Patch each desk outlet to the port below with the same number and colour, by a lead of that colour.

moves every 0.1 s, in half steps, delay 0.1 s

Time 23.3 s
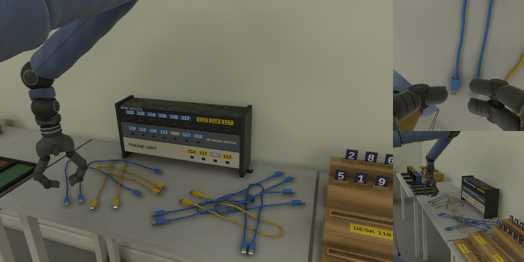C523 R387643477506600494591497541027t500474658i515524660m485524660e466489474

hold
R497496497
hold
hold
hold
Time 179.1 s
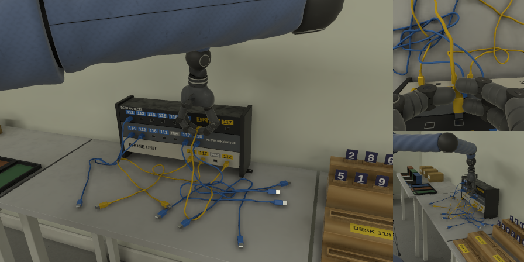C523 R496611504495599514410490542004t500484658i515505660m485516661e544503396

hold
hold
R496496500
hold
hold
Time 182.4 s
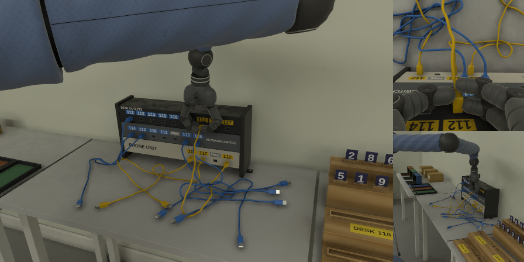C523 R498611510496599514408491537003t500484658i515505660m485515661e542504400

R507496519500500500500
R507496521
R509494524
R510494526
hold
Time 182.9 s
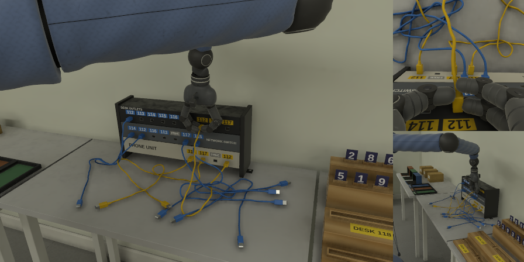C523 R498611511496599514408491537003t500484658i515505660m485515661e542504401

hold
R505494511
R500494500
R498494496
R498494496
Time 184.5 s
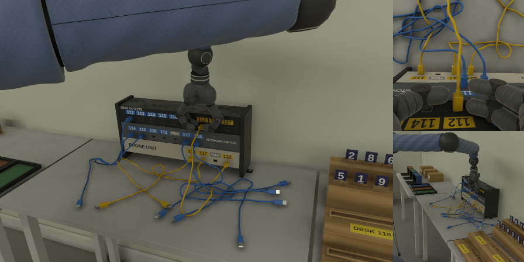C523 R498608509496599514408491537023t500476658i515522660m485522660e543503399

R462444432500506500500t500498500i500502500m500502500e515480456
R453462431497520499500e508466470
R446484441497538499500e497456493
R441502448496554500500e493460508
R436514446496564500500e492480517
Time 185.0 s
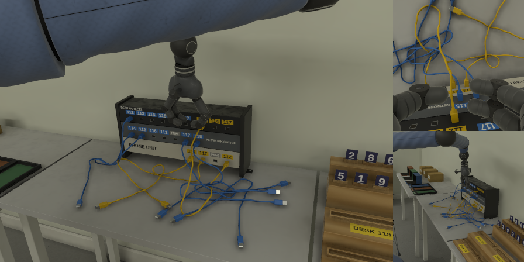C523 R489600494499599515414492550027t500474658i515524660m485524660e545494392

R440530442496570500500e493506523
R447546438495574503500e492518526
R457558440495576503500e489502529
R463564442496578502500e486504533
R467568447496578502500e491524528
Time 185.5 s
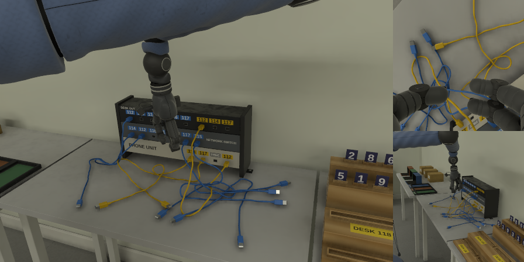C523 R475610479506599510461494592027t500474658i515524660m485524660e542492398

R471570452496576502500e496544524
R477576455496574502500e498548521
R481574463497570503500
R486556478499552503500
R492534488500530500500
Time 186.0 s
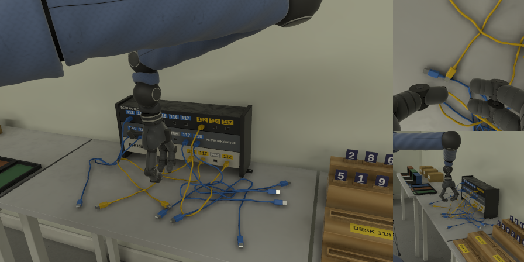C523 R468631467508600501533497594027t500474658i515524660m485524660e540501406

R496520495500518500500
R497518497500514500500e507540490
R497520497500514500500
R498524496500514500500
R497530499500512500500e514606467
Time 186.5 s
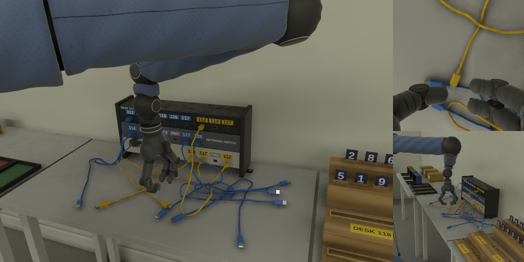C523 R468638466508600499549497587027t500474658i515524660m485524660e540510407

R498536496500508500500e514628458
R502530495
hold
hold
hold
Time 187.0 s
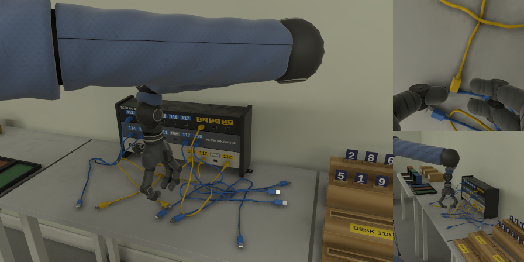C523 R468644465508600499553497585027t500474658i515524660m485524660e541527403

hold
R496514500494500505500e498496505
R495534498485502511500e494488516
R496542500483502512500e492486521
R496540502485502511500e490490522
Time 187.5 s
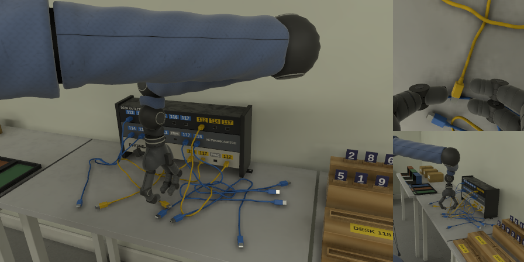C523 R467649465503600492553505584027t500474658i515524660m485524660e540526405

R497534499491500509500e493498514
R499524498
R499512498
hold
R497502497i500502502
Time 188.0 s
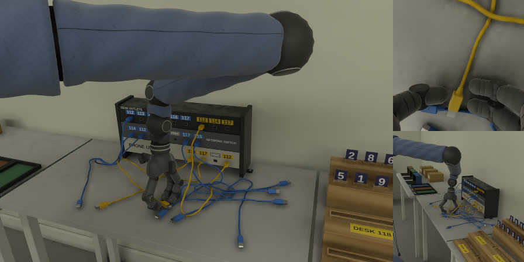C523 R467655466498599487553512584026t500474658i515523658m485524659e538524409

Ri500502503m500501501
hold
hold
R497500495i500503504
R499500494m500501501
R501502493
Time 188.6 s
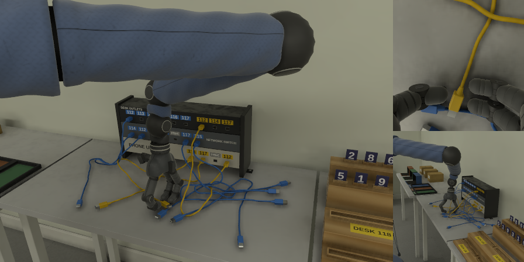C523 R467655465498599487553512584027t500474658i515523659m485524660e538524408

R501506493i500503503
Rt500505500i500498502m500495499
R499506494i500496501
Rt500505500i500496501m500495500
Rt500503500i500496501m500495500
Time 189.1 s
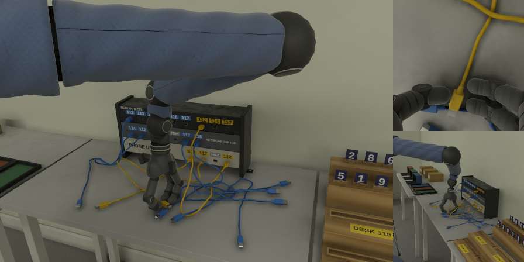C523 R467655465498599487553512584020t500478658i515520659m485521660e539525408

Rt500503500i500497501m500495500
Rt500503500i500497501m500495500
Rt500503500i500497502m500496500
Rt500504500m500496500
Rt500499500i500497502m500501501
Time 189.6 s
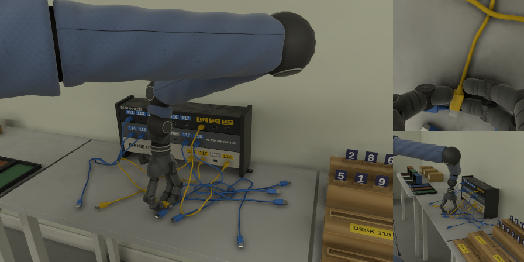C523 R468655465498599487553512584010t500482659i515515658m485514660e539525408

Rm500501500
Rt500505497i500498500m500496498
Rt500514493i500493497m500490495
Rt500521487i500488493m500484491
Rt500521486i500486492m500482490
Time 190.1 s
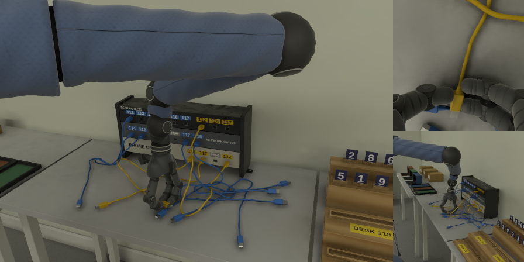C523 R467656465498599487553512584007t500484658i515513658m485514660e539525408

Rt500520487
Rt500519488
hold
R497490497499498498500
R498478496499494498500
R500464500500488500500
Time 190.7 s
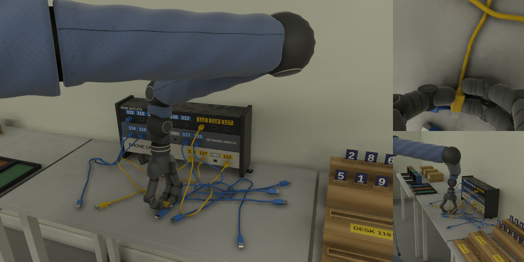C523 R467656465498599487553512584006t500485657i515513658m485514659e538525408

R504454505500484500500
R508452512500484500500e501470502
R508458514500488500500e500460504
R507472510500492500500e497470508
hold
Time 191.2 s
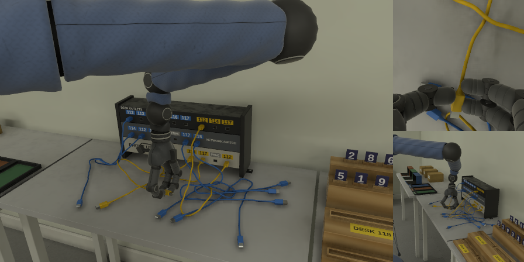C523 R469646466500599487543512589006t500485657i515513658m485514659e539517408

hold
hold
hold
hold
R477504506506506495500
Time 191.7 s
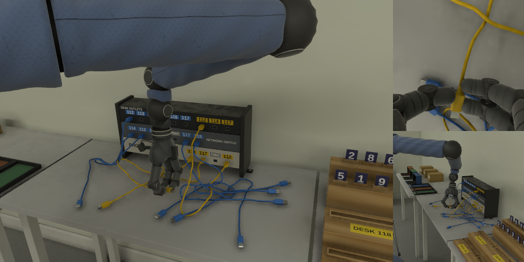C523 R470644467500599486541512590006t500485657i515513658m485514659e539516409

R458512513516512491500
R453518513517510490500
R463520510516504491500
R470522507516502491500e489538514
R476526505514500492500e496560500
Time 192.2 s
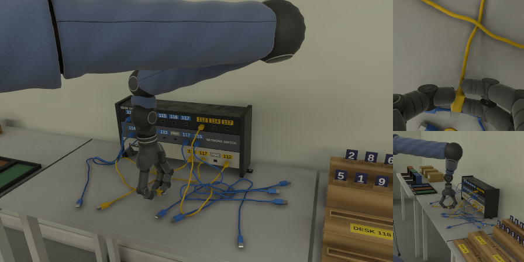C523 R461649470507600498547498588006t500485657i515513658m485514659e536519414

R487532501e497556495
R493528499504500498500
R497514499
Rt500517489i500487493m500483491
Rt500508495i500496498m500493496
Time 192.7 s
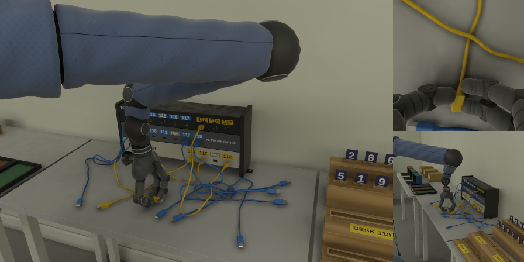C523 R459655471510599503547493588006t500485657i515513658m485514659e534529415

Rt500495500i500507501m500505500
Rt500490501i500511502m500510500
Rt500489501i500512502m500510500
Ri500508502
Rt500497501i500503501m500503501
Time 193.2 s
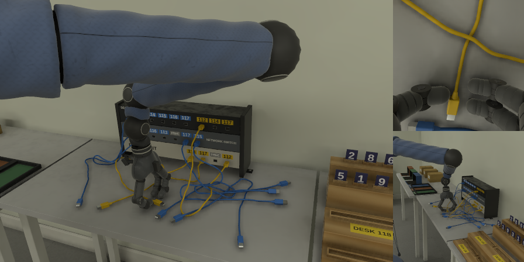C523 R459655471510599503547493588025t500475658i515523660m485523660e534529415

hold
R497500499498500501500t500501500
R497504499495500503500m500499500
R497506499493500503500
hold
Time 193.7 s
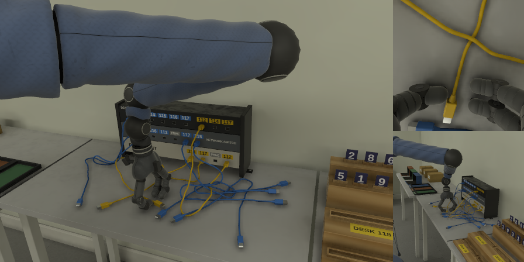C523 R459655471509600501547494588028t500474658i515525660m485525660e534529415

R497504499498500501500t500500501i500500501
hold
Ri500500501
R499502494
R504500485
R507500481i500500502
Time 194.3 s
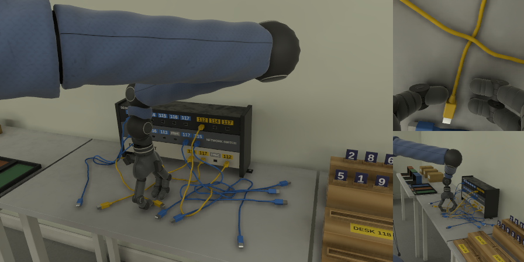C523 R459656471508600499547497588027t500475658i515524659m485524660e534529415

R507502481t500499502
R504504485
Rt500498502i500501502
hold
hold
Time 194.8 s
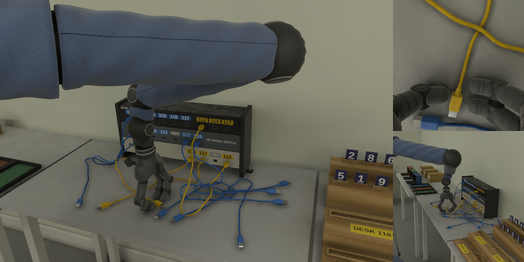C523 R461656468508600500547497588025t500476658i515523660m485524660e536529412

R501502493t500497502i500502502
R502500490t500496502
Ri500502502
R500504496
R500506496t500503501i500496501m500496500
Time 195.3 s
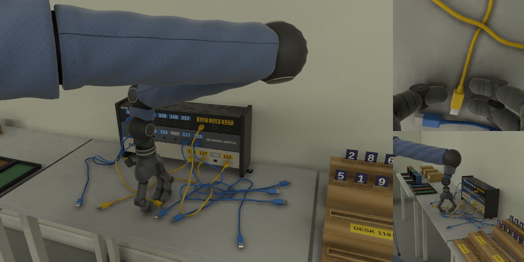C523 R461655467508600499547497588027t500474659i515524660m485524660e536529411

Rt500505500i500495500m500495500
Rm500495500
Rt500503500i500495501m500495500
Rt500502501i500496501m500495500
Rt500502501i500496501m500495500
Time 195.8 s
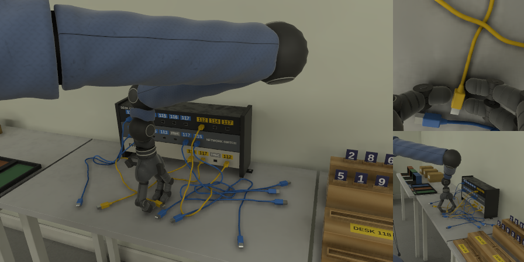C523 R462656467508600499547497588016t500479658i515518659m485518660e537529411

Rt500503501i500496501m500495500
Rt500503501i500496501m500495500
Rt500499501i500496501m500498500
Rt500502499i500498500m500496498
R497504499t500511494i500492496m500490494
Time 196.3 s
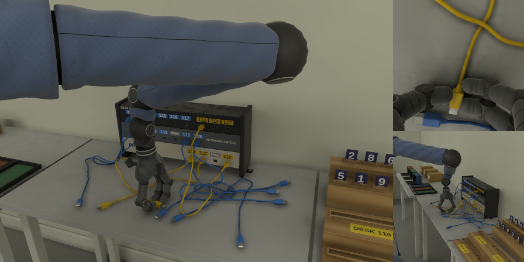C523 R462656467508600499547497588010t500481658i515513659m485513661e537529411

Rt500519489i500486492m500484490
Rt500521487i500484491m500482489
Ri500485492m500482490
hold
R497492499500498500500
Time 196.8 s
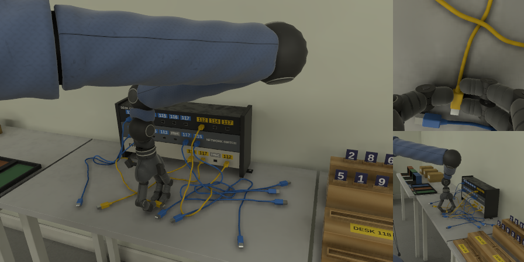C523 R462656467508600499547497588007t500482657i515511658m485513660e536529411

R498480501500494500500t500521488m500481490
R501464502500490500500e503464501
R504452505500484500500t500521487i500485492m500480489e505440502
R509450509500484500500e507444497
R511458510500486500500
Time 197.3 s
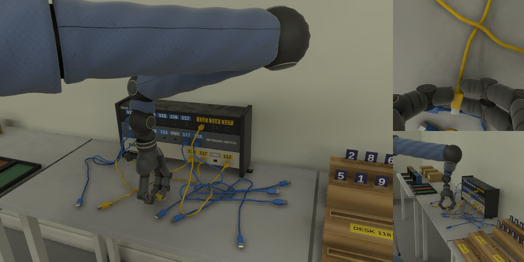C523 R463649468508600500539497592006t500483658i515511659m485513661e537522411

R508474507
hold
hold
hold
R504476500502490499500
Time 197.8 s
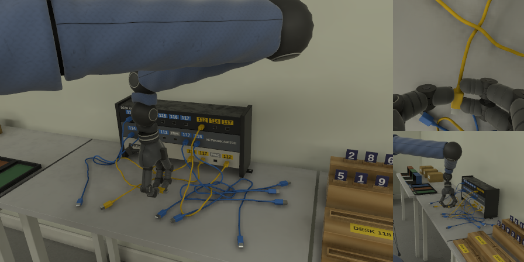C523 R464645469507600500535497594006t500483658i515511659m485513661e538518410

R514454502502478499500
R523434503503464501500
R530430504501452502500e522460452
R545436508501442502500e527460439
R557448509501436502500
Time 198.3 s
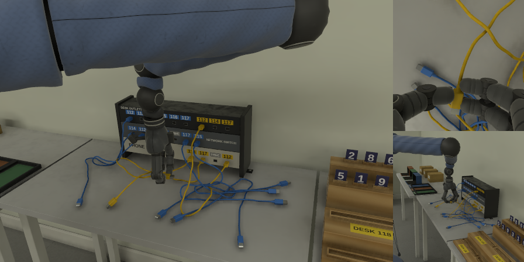C523 R470631470506600504505496600006t500483658i515511659m485513661e541511403

R564458510503432503500
R563456513503432503500
R562454516502430504500
R557452518500430504500e511478453
R552450522500432504500e509476463
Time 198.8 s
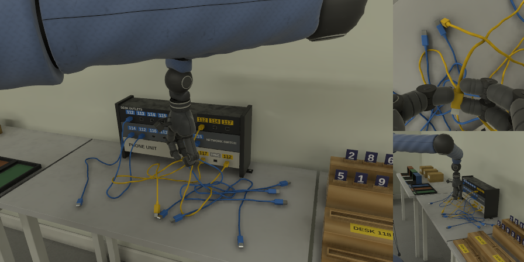C523 R485621473500600507452494587006t500483658i515511659m485513661e548505385

R551446529501432502500e502478481
R545442541501434502500e499476498
R539450551499440503500e492474521
R532466560499450503500e481460546
R528486566498462501500e479462556
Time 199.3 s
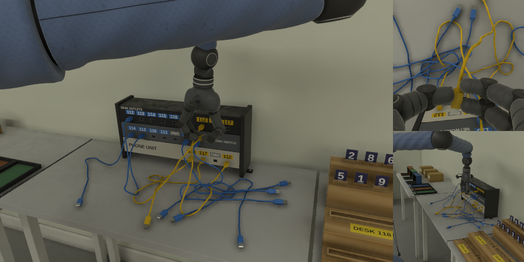C523 R499607484492600505409491541006t500483658i515511659m485513661e548498382

R525504568500478500500e477484561
R523516564e481502555
R520516548
R513506534
R505500515
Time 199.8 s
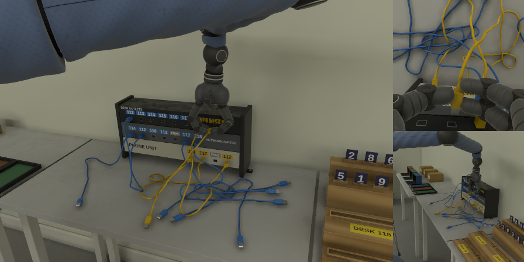C523 R506609500490599502404490528006t500483658i515511659m485513661e543493396

hold
hold
hold
R499498503
R502500508502498499500
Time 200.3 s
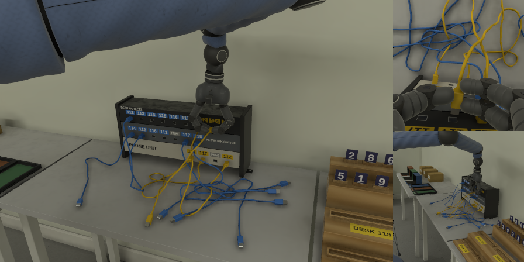C523 R507610502491600503404490528006t500483658i515511659m485513661e542493398

R502498508
R501496506
R501496506
R500500504
R500500504
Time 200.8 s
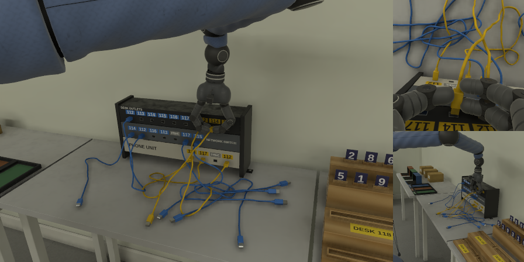C523 R508610504491600504404490527006t500483658i515511659m485513661e542494399

R500498504
R500496504
R500496504
R499498507498500496500
R500496509497500495500
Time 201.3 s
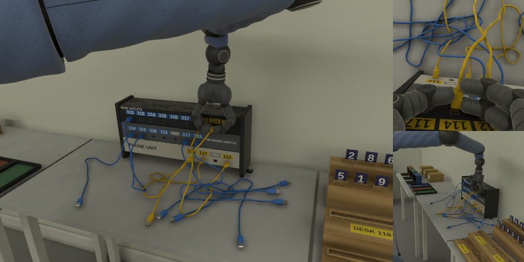C523 R508610505491600504404490527006t500483658i515510659m485513661e541494400

hold
hold
R500498509499500494500
R501498511498502490500
R501498513
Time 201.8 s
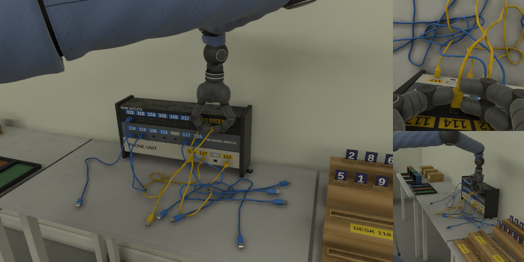C523 R508610505494600502404494527006t500483659i515510658m485513661e540493402

R501498511497500495500
hold
hold
R501500511503502497500
R502500514506502495500
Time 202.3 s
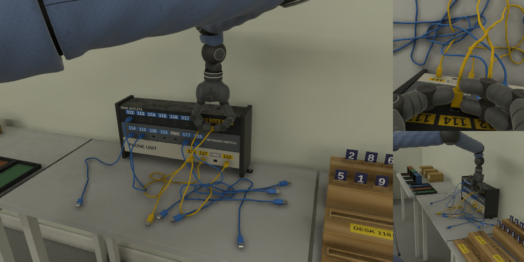C523 R509610506496600502404496527006t500483659i515510658m485513661e539493404

R503500516
R504500518504500494500t500522485i500485491m500479487
R506500522
R506500523
R507500525
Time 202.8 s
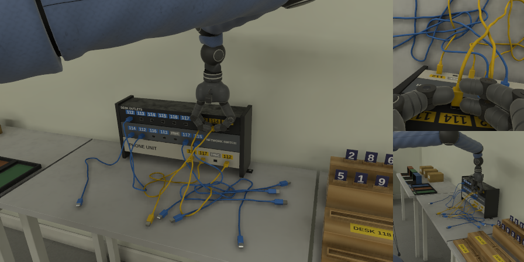C523 R509610507498600506404496527006t500483659i515510658m485513661e540493403

R508500527
R507500525
Re489494520
hold
hold
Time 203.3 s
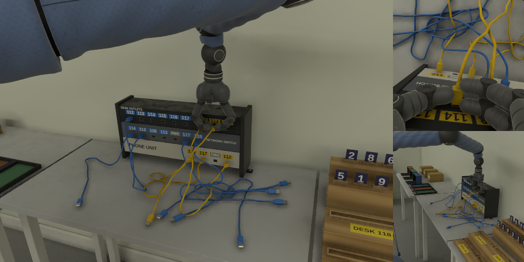C523 R509610508498600507404496526006t500483659i515510659m485513661e540493403

R501500511
R496500502497502497500i500484491m500480489
R497500499t500516490i500490494m500486492
R496500500t500505496i500501498m500498497
Rt500496500i500509501m500507500
